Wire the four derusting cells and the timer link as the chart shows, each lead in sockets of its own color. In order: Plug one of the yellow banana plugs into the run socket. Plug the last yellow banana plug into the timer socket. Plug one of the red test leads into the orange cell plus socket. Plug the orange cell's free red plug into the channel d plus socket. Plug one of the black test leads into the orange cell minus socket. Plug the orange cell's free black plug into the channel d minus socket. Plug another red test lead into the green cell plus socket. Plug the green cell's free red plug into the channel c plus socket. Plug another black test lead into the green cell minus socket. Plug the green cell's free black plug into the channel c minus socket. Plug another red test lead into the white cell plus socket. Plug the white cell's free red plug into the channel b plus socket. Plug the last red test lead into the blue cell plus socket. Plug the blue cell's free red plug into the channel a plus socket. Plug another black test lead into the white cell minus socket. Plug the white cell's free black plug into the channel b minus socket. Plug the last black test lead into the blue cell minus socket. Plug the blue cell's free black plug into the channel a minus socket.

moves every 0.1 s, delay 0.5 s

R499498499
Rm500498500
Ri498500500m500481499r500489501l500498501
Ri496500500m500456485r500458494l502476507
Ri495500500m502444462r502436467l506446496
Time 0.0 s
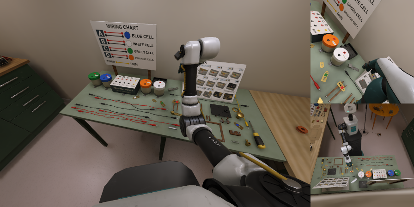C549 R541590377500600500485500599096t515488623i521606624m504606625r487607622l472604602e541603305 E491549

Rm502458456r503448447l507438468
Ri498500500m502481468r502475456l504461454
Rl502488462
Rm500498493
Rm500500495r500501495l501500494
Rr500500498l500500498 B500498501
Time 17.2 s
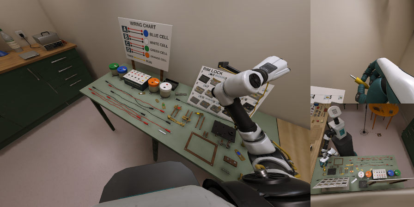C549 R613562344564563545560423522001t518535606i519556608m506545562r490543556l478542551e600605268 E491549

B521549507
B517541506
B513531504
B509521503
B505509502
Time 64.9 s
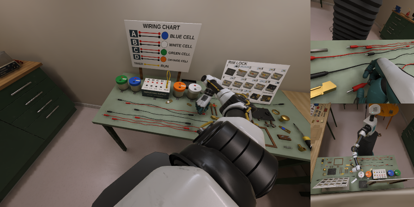C550 R589661358515596477418499443017t517524606i517569607m506543574r490540565l478539559e584588313 E462550

hold
hold
hold
R498498497
hold
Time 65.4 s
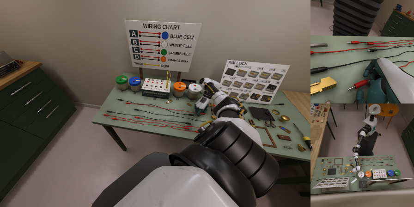C550 R589666358516596478418500443021t517522606i517572608m506544574r490540566l478539560e580592314 E462550

R498497497
hold
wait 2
Rt500505500i500495500
hold
Ri500495500
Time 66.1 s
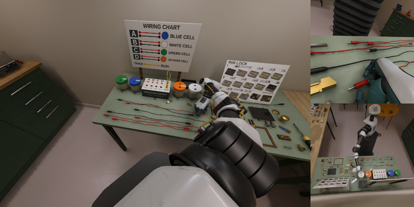C550 R589666358516596478418500443021t517522606i517572608m506544574r490540566l478539560e580592314 E462550

Ri501495500
Ri501495500
Rt500497500i501495500
Ri500495500
Rt500497500i500495500
Ri500495500
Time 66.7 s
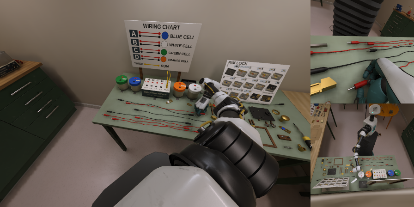C550 R589665358516596478418500443014t517526606i517567608m506544574r490540566l478539560e581592314 E462550

Ri501495500
Ri501495500
Ri501495500
Ri500499499
Rt501508498i501494496m500500498r500500499l501500499
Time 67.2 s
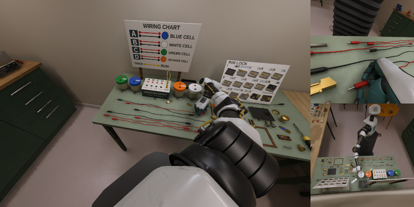C550 R589665358516596478418500443013t517524606i518560608m506544574r490540566l478539560e581592314 E462550

Rt501515495i502489492m500500497r500500497l501500497
Rt502518493i503486490m500500497
R499496498t501514494i502488492m500500497r500500497
R499492498t501514494i503484490m500500497r500500497l501500497
R499488498i504482488m500500497
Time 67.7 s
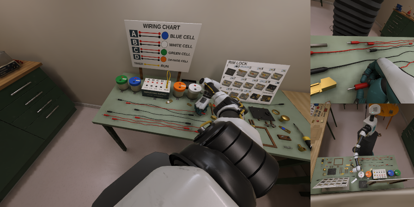C550 R589665358516596478418500443010t517524606i519554608m506544574r490540566l478539560e581592314 E462550

R499486497i504482486m500500497r500500497
R498485497m500500497r500501497l500500498
R499484498
R498486498i504482486m500500497r500501497l500500498
hold
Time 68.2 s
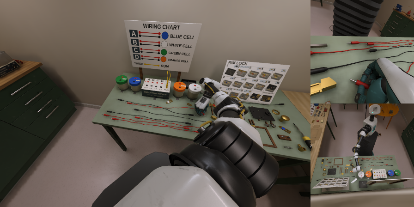C550 R589665358516596478418500443000t519533606i519553608m506544570r490540562l479539557e581591314 E462550

hold
Rt499511493m500501498r500501499l500501499
hold
R499497499
R496494502501500496500i504482485r499501499l500501499
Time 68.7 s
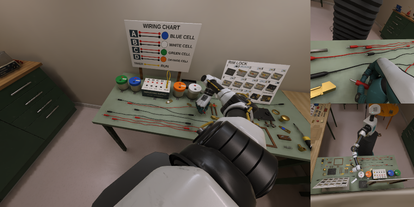C550 R589659358516596478418500443000t519533607i519553609m507544566r490541558l479539553e586586312 E462550

R493490506502500492500
R490485512503499487500
R488482516505500483500
R484478521508501479500
R482474525513503476500
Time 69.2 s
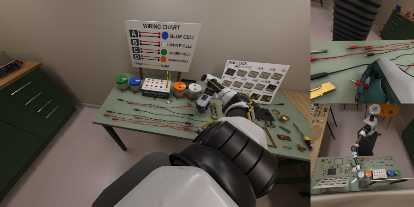C550 R589658358516596478418500443000t518533607i519553609m507545563r490542557l478540552e587586312 E462550

R479471529519506474500
R479469531524509473500
R478468532530511476500
R478469532533513480500
R479471531536514484500
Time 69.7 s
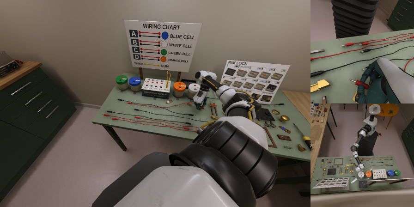C550 R586652365537592484420522443000t518533607i519553609m507545563r490542556l478541551e587584313 E462550

R479473530538515489500
R480476529539514494500
R481479529539513499500
R482482529540512503500
R482484528540511506500
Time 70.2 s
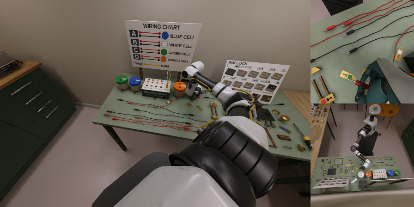C550 R578638381570571508433569474000t518533607i519553609m507545563r490542556l478541551e588583313 E462550

R481486527540508509500
R480486527540505512500
R481486525537500512500t498510493i504481484r500501500l500501500
R482486523534496511500
R484487520529492508500
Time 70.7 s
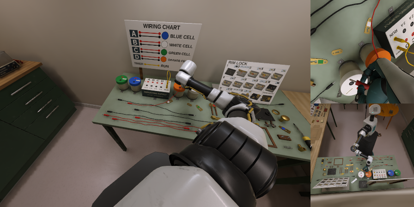C550 R569626396580553529440571537000t518533607i519553609m507545563r490542556l478541551e588588310 E462550

R485488518524490506500t501516490i504480485
R487491513518490503500
R488493509513491502500
R492496504507494500500
hold
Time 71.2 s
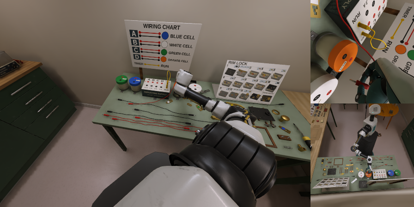C550 R560619410574541553435524572000t518533607i519553609m507545563r490543556l478542551e587596304 E462550

hold
hold
hold
R500498500
R500499501
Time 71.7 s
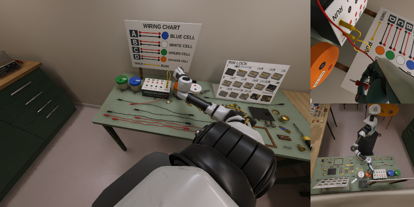C550 R553615417562528573424500565000t518534607i519553609m507545563r490543556l478542551e587598301 E462550

R500499501
hold
R499498500
hold
hold
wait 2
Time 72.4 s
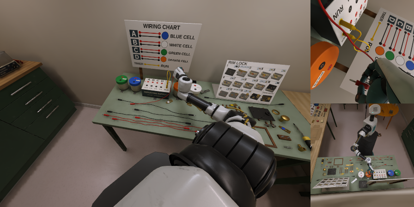C550 R554616417562528573424500565000t518534607i519553609m507545563r490543556l478542551e587598301 E462550

R498508499500500502500
R497517499500500504500
R497524500499500505500
R497524500499500504500
R498522500
